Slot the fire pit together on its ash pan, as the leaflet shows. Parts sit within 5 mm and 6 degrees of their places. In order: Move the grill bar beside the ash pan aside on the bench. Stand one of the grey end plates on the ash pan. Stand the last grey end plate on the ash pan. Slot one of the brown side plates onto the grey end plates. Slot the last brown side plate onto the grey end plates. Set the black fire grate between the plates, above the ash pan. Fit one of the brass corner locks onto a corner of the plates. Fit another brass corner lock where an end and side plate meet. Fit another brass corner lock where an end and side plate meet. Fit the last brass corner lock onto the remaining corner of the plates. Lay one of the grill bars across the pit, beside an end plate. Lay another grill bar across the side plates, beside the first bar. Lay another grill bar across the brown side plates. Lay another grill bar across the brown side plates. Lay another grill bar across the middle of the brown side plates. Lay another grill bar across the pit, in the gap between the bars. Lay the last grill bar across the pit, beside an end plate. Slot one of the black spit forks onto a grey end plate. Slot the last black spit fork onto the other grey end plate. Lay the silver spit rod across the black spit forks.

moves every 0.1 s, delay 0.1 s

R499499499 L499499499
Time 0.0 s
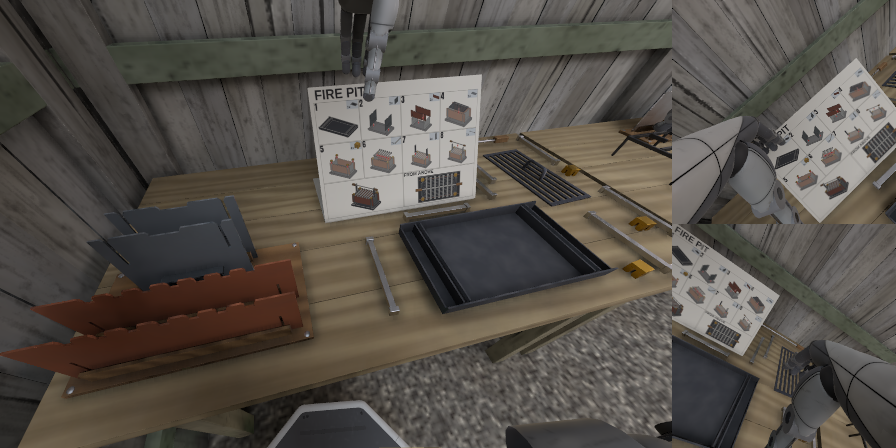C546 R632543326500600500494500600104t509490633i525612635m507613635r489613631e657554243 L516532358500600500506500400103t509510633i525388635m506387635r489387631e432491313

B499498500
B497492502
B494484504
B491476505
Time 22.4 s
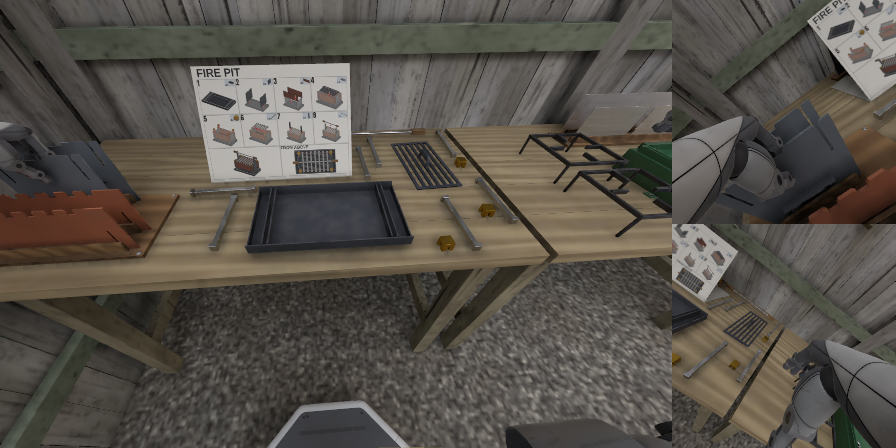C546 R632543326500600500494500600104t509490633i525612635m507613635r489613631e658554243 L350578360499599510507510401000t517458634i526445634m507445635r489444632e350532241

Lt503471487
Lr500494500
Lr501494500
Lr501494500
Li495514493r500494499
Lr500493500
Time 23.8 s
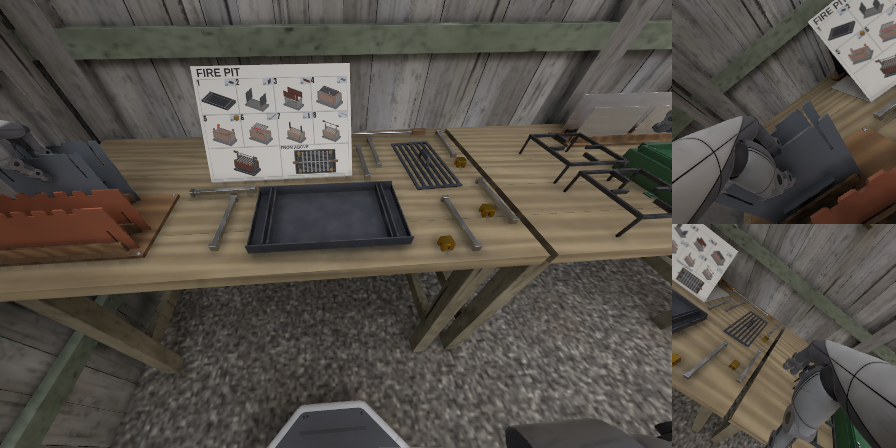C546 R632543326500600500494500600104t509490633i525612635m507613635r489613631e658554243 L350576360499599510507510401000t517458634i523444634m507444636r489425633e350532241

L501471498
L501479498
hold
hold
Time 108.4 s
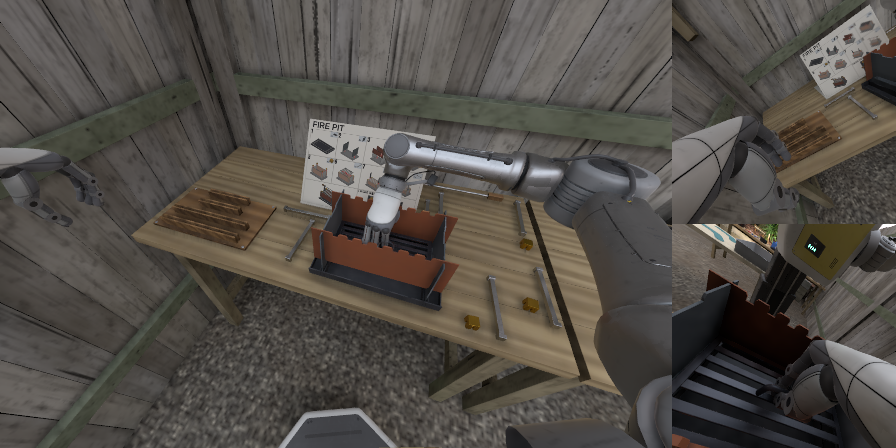C546 R535630355503600499450500413000t518547633i526555636m505551634r489578632e609566326 L384579334500600500480500402039t514477634i525422636m506422635r489420631e355520224

Rt500498500i500502500r500501500
Rt500498500m500501500r500502500
Ri500501500m500501500r500502500
Rt499494501i499507500m500508501r500504500
Rt498489501i500511500r500507500
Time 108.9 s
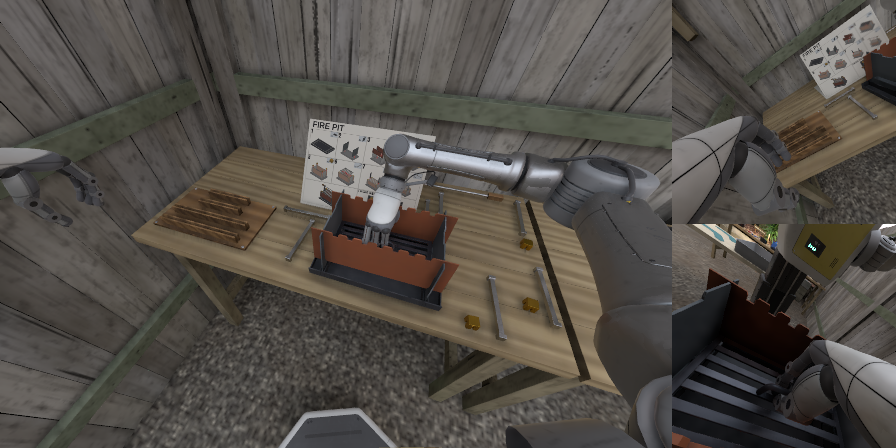C546 R535630355503600499450500413000t518545633i526557636m505553634r489580632e609566325 L384579334500600500480500402039t514477634i525422636m506422635r489420631e355520224

Rt498487501i499512500m501512501r500509500
Rt498487501i499510500m501513501r500510500
Rt498488500i499509499m501513500r500510499
Rt498488500i500510500m500513500r500511499
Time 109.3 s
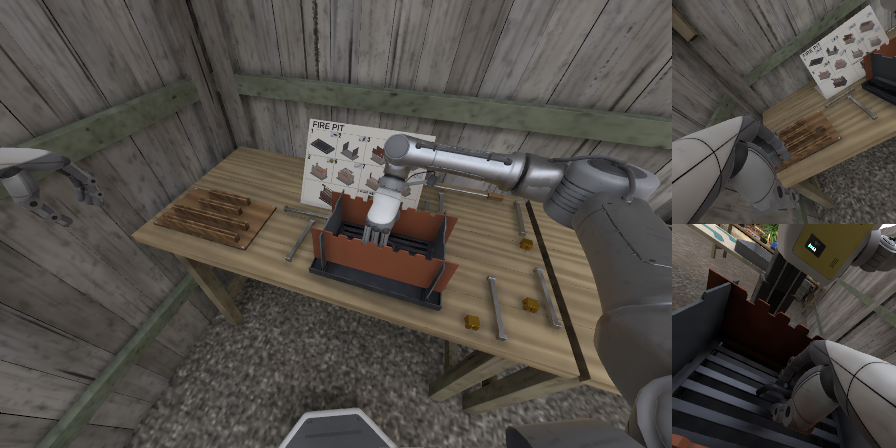C546 R536630355503600499450500413021t515531634i525570636m506566635r489590632e609566326 L384579334500600500480500402039t514477634i525422636m506422635r489420631e355520224

Rt498491500i500509500m500511500r500509500
Rt499495500r500504500
Rt500499500
Rt500501500r500498500
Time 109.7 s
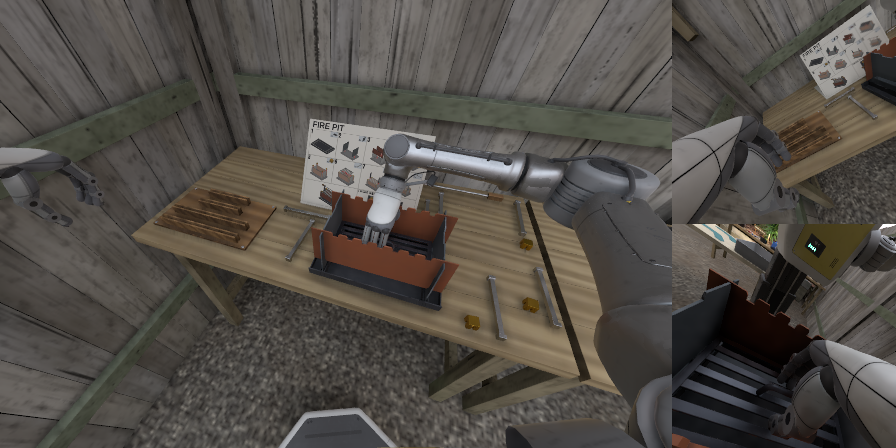C546 R536630355503600499450500413045t513519634i525581636m506581635r489601631e609566326 L384579334500600500480500402039t514477634i525422636m506422635r489420631e355520224

Rr500498500
Rr500497500
Rr500497500
R501498499r500497500
R501496499r500497500
R501488498r500497500
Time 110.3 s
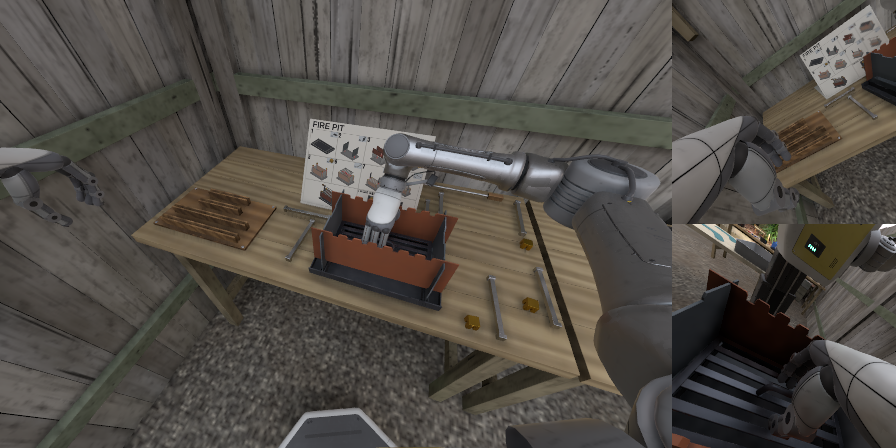C546 R535630355503600499450500413045t514520634i525582636m506582635r489596631e609566325 L384579334500600500480500402039t514477634i525422636m506422635r489420631e355520224

R501478498
R501466499r500497500
R502457499e502476501
R506452496r500497500e505473499
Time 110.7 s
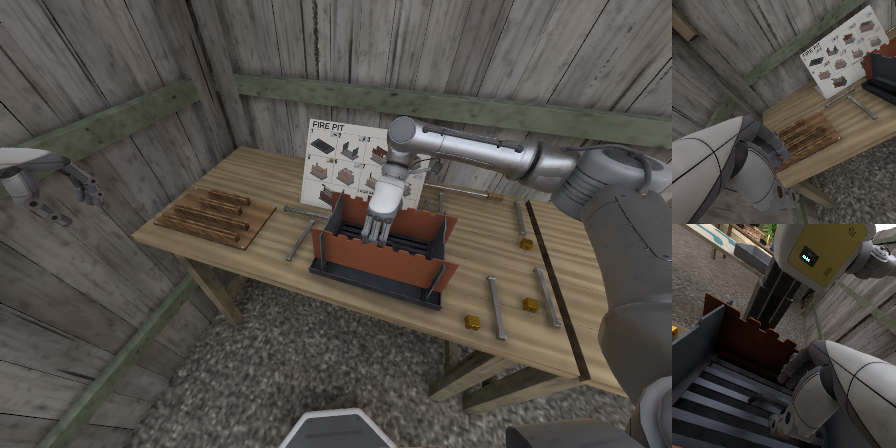C546 R536619355503600499450501413045t514520634i525582636m506582635r489593631e610561325 L384579334500600500480500402039t514477634i525422636m506422635r489420631e355520224

R511452491500499500500r500497500e509473496
R521460482500496500500r500497500
R530470474500495501500r500497500
R538485468499494501500r500497500
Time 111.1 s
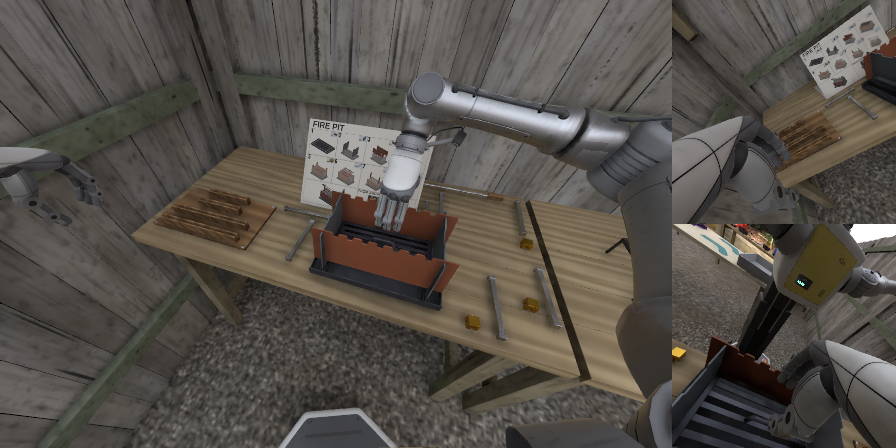C546 R542600349503600500454501411045t514520634i525582636m506582635r489589631e616550322 L384579334500600500480500402039t514477634i525422636m506422635r489420631e355520224

R541495466499493500500r500497500
R541500465499493500500r500497500
R541501465499494500500e531490467
R541502465499494500500r500497500
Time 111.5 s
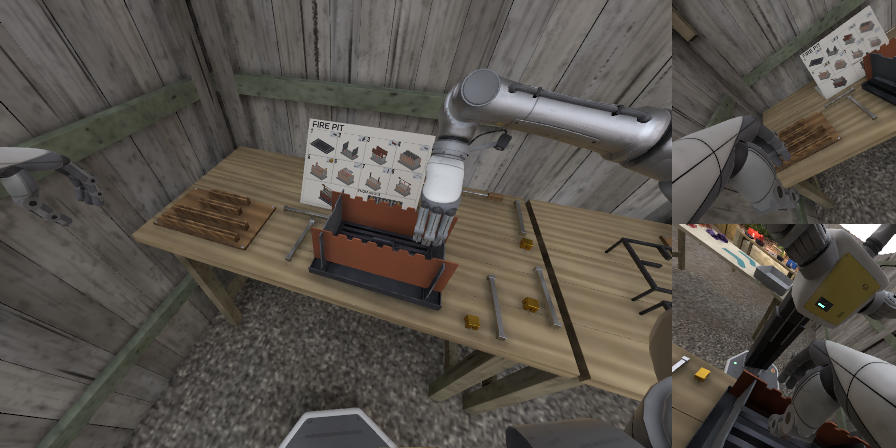C546 R558598335502600500462501407045t514520634i525582636m506582635r489586631e629546310 L384579335500600500480500402039t514477634i525422636m506422635r489420631e354520224

R541502465499493500500
R541503465499493501500r500498500
R541506465499493501500
R538515468500494500500r500499500
